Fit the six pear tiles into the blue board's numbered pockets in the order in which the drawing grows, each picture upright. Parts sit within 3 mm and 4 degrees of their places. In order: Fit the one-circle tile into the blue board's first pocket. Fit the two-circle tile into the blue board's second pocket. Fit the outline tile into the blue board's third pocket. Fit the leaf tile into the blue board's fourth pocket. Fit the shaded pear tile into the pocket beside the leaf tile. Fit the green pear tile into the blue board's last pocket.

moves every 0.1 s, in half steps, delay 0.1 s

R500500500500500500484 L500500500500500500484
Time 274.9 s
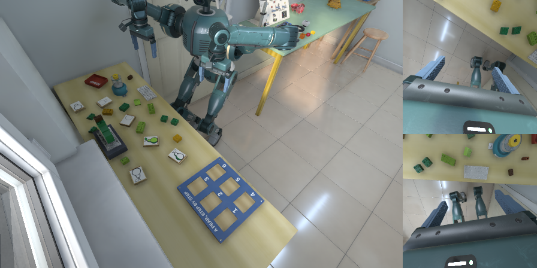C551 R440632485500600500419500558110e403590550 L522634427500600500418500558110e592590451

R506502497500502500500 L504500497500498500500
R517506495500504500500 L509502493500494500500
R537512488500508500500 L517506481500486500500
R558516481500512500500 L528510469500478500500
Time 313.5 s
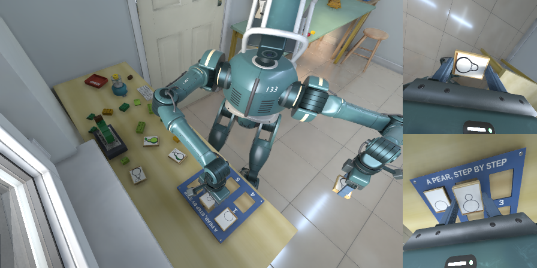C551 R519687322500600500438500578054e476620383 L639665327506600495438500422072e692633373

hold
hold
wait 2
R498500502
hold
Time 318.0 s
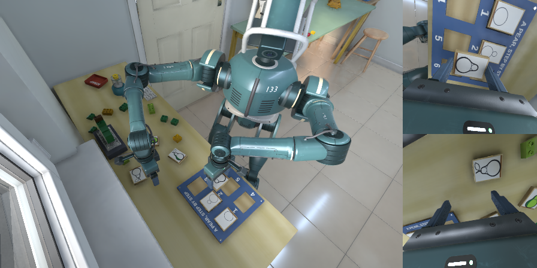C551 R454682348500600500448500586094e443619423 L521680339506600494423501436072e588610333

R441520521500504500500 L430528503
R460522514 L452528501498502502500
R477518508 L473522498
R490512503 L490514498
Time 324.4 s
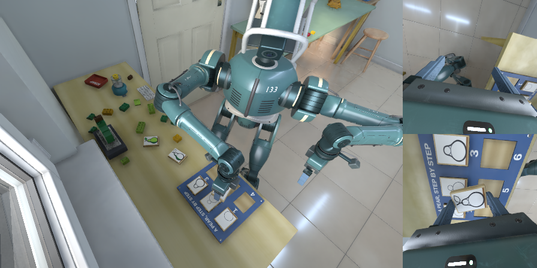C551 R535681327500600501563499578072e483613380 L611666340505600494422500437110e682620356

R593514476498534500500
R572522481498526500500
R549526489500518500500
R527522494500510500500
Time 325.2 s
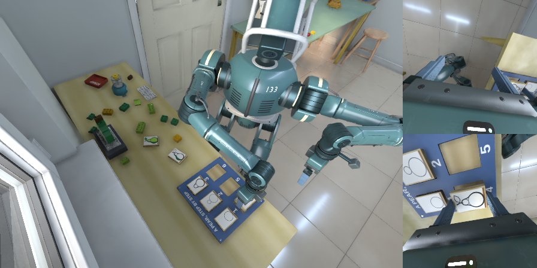C551 R553688322501600500578499562072e500618374 L611666340505600494422500437110e682620356

hold
hold
R500506500
R500512500
R502518502
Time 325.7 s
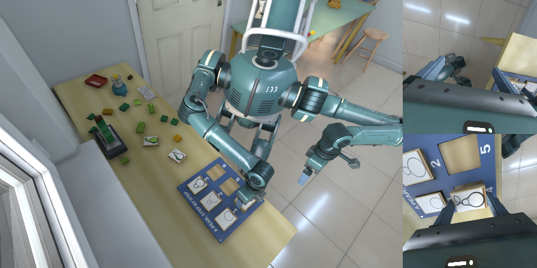C551 R553689322501600501578499562072e500618374 L612666340505600494422500437110e682620356

R502520502
R500520500
R500516500
R500514500
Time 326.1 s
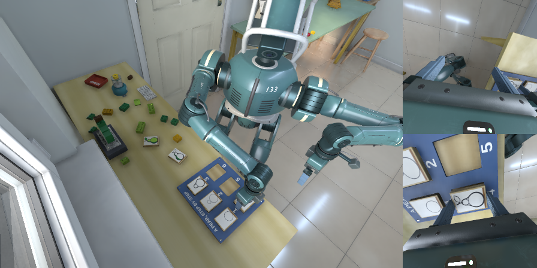C551 R553693322501600500578499562072e500621373 L612666340505600494422500437110e682620356

R500512500
R500508500
R500506500
hold
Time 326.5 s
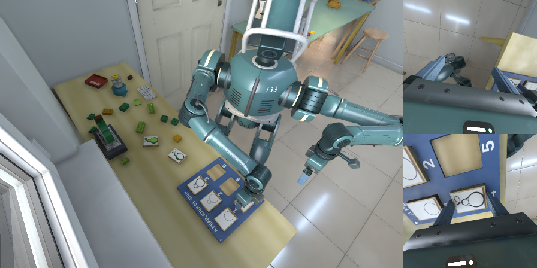C551 R553694322501600500578500562072e500621373 L612666340505600494422500437110e682619356

hold
R500506500502500500520
hold
R500502500
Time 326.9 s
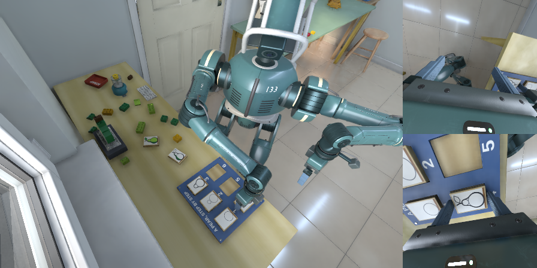C551 R553695323500600500578500562087e500621373 L612666340505600494422500437110e682620356

R496502499500500500500
hold
hold
R498498498
R498488498
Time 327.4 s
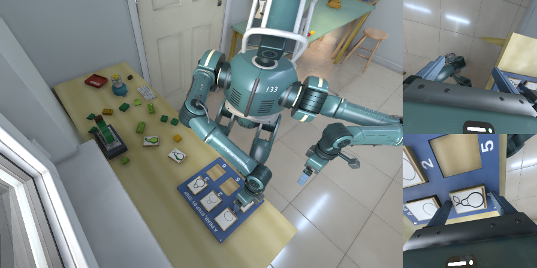C551 R553695323500600500578500562092e500621373 L612666340505600494422500437110e682620356

R493472505
R482456515500498500500
R464452528500496500500
R442456543500494500500
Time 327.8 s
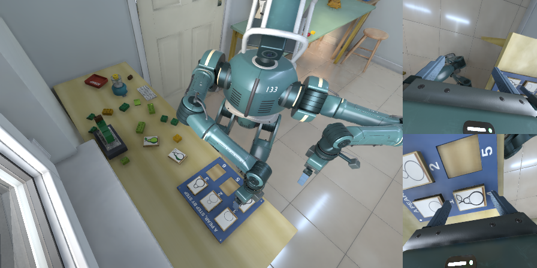C551 R550688325500600500578500563092e494616376 L612666340505600494422500437110e682620356

R427468554500492500484
R418478561500492500500
R415488566502490500500e413474554
R413494566502490502500e418480559
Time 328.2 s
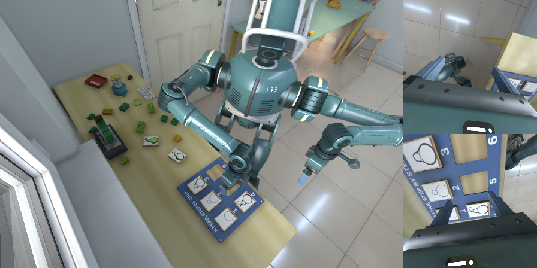C551 R534681337501600499574500567076e475609386 L611666340505600494422500437110e682620356

R413498566502492502500
R413500564502492500500
R411502564500490500500
R413502564500490500500
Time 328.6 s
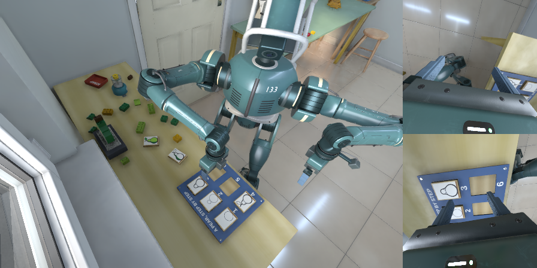C551 R515681351501600500569500572076e457609402 L612666340505600494422500437110e682620356

R413502566500490502500e439502588
R415504566502492502500e445502593
R416508561502492500500
R420514559500492500500
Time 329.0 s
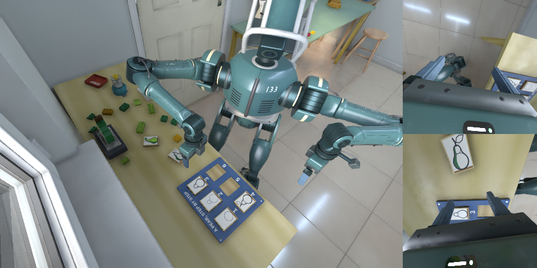C551 R499681364500600500565500576076e448609417 L612666340505600494422500437110e682620356

R435520548500494502500
R453524536502496502500
R471524521502496500500
R485518510
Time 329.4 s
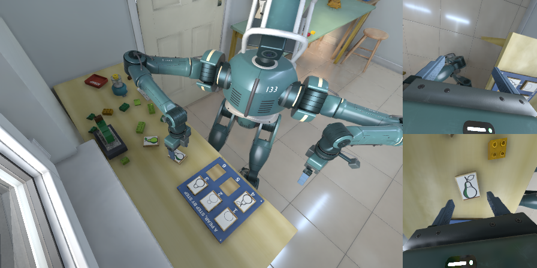C551 R485685375500600500561500579076e441615435 L612666340505600494422500437110e682620356

R494510503
hold
hold
hold
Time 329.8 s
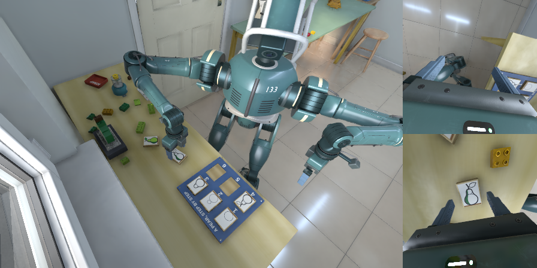C551 R483688377501600500560499580076e440616437 L612666340505600494422500437110e682620356

R502506500
R502514500
R502526500
R502534500
R502532500
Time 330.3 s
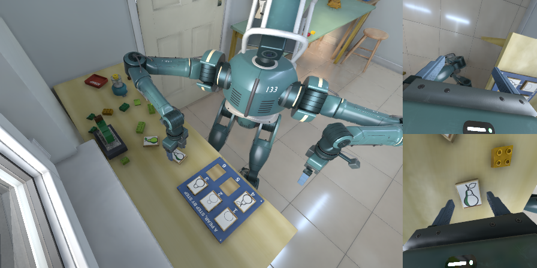C551 R483691377501600500560499580076e440617436 L612666340505600494422500437110e682620356

R500524500500500500470e501500494
R500512498e503498491
R500506498
hold
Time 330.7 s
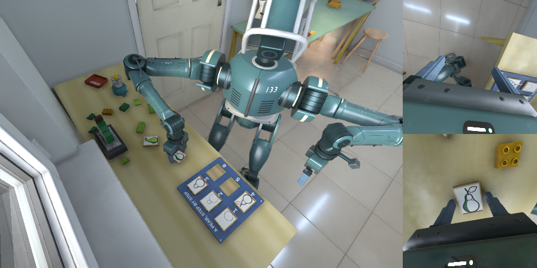C551 R483696376501600501560499580062e440618434 L612666340505600494422500437110e682619356

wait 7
R498502500
hold
hold
hold
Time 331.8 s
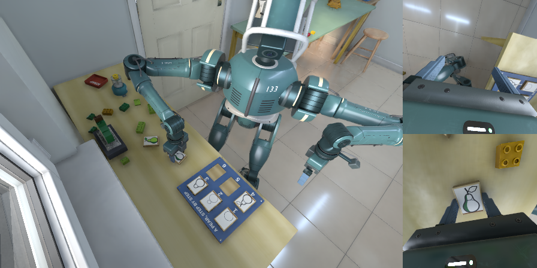C551 R483697376501600500560499580054e440619434 L612666340505600494422500437110e682619356

R500494502
R502482500
R507462495498496500500
R515448492500488502500
R530446483500480502500
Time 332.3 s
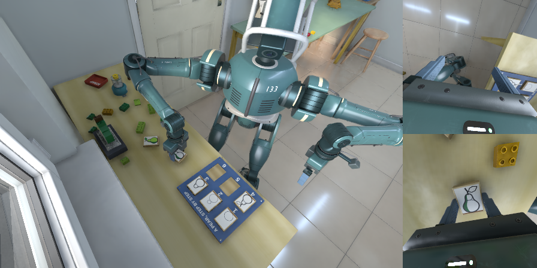C551 R484691376500600500558500581054e441616434 L611666340505600494422500437110e682619356

R542452473500472500500
R550466468500468500500
R553480466500466500500e525476441
R553488466500464500500
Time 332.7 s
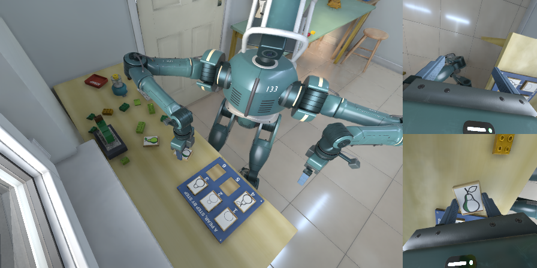C551 R492682371500600500542500591054e443612426 L612666340505600494422500437110e682619356

R555494465500462498500
R555498465500464498500
R553500466500464500500
R555498465500464500500
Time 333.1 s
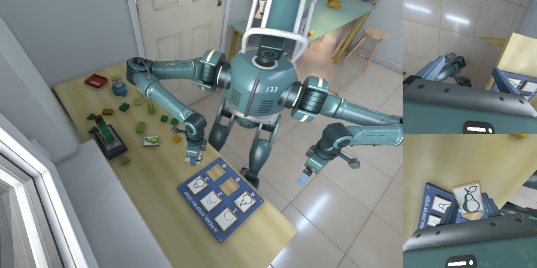C551 R505681362500600500512500599054e452610410 L611666340505600494422500437110e682620356

R553500466500464500500
R553500466500464500500
R555500465500464498500e543498451
R555500465500464498500
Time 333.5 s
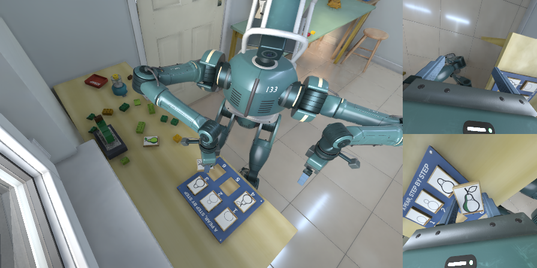C551 R517681354500600501485499599054e460610398 L611666340505600494422500437110e682619356

R555502463498462500500
R555504463498462500500
R553504466500464500500
R550510468500468500500
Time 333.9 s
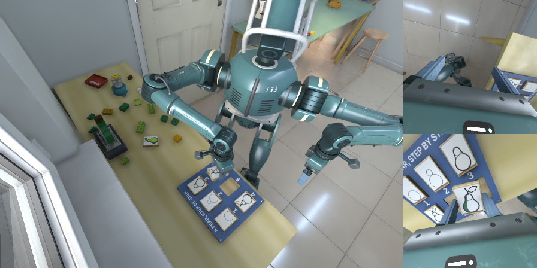C551 R528681347500600500461500592054e468611390 L612666340505600494422500437110e682619356

R546516471500470500500
R537522476500476498500
R526524484500484498500
R513520492500492500500
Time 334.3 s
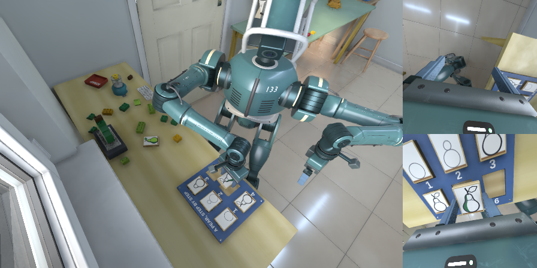C551 R538685340500600501440499580054e478616382 L612666340505600494422500437110e682619356

R505514495498496500500
hold
hold
hold
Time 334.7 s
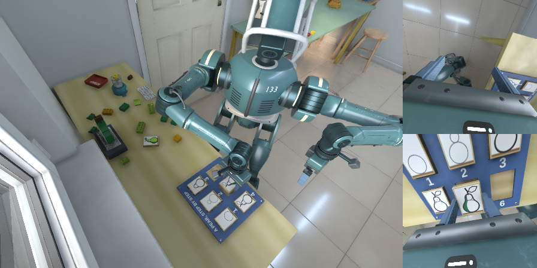C551 R539688339500600500438500578054e479617382 L611666340505600494422500437110e682619356

R502506500
R502514498500498500500
R502522498
R504524497
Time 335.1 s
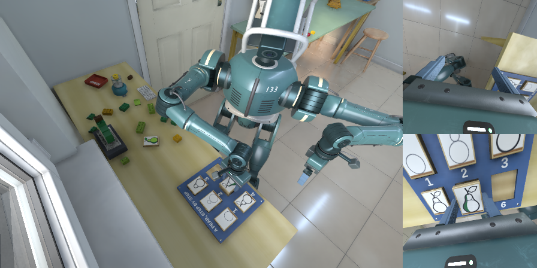C551 R540690339500600500437500578054e479617381 L612666340505600494422500437110e682619356

R502522500
R500518500
R500514500
R500512500
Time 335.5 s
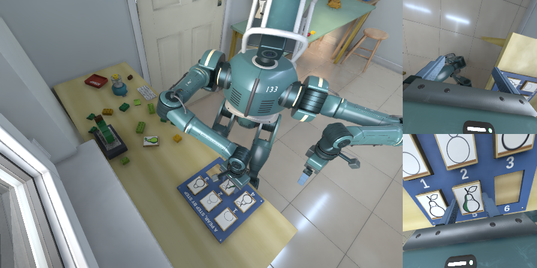C551 R540694339500600500437500578054e480620381 L611666340505600494422500437110e682619356

R500514498
R500516498
hold
hold
R502510498500500500520
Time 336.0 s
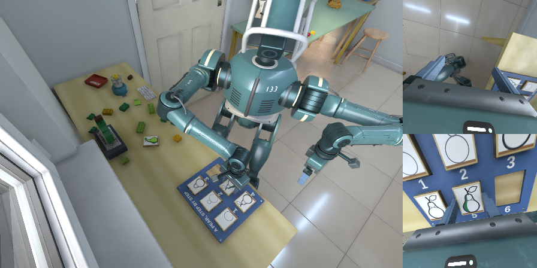C551 R540695339500600500437500578054e480621381 L612666340505600494422500437110e682619356

hold
R500508498
hold
hold
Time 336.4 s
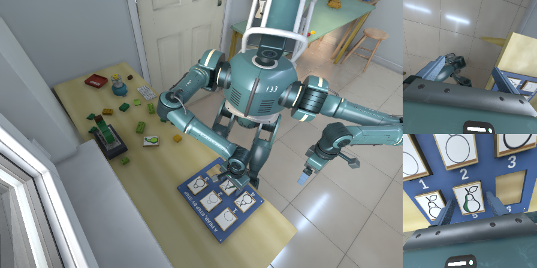C551 R540695339500600500437500578074e480621380 L612666340505600494422500437110e682619356

hold
R498504500
R498496500
R493480505
R483458511500502500500
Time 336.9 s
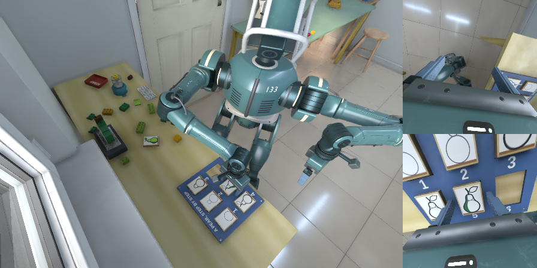C551 R539693339500600500437500578074e480620381 L612666340505600494422500437110e682619356

R467450521500506500500e465464525
R445454535500510500500e446464541
R428466545500512500500e433472553
R419476551500514500500
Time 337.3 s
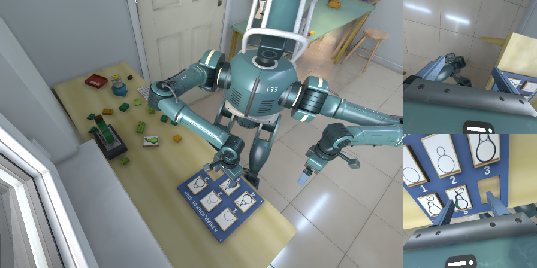C551 R528684346500600500443500582074e469613390 L612666340505600494422500437110e682620356

R415486553502516500500
R411492554502516500500
R411498556500516502500
R411500556500516502500
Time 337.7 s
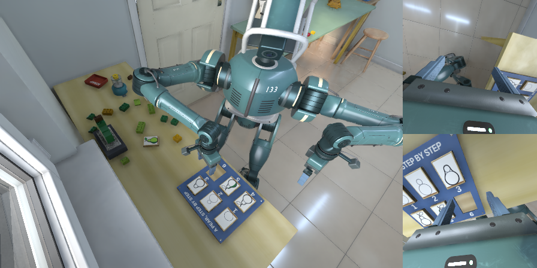C551 R512682357500600500452500588074e457612402 L612666340505600494422500437110e682620356

R413500554502516500500e447502591
R411500556502516500500e454504596
R411500556500516502500e459510601
R409500556500516502500e467514604
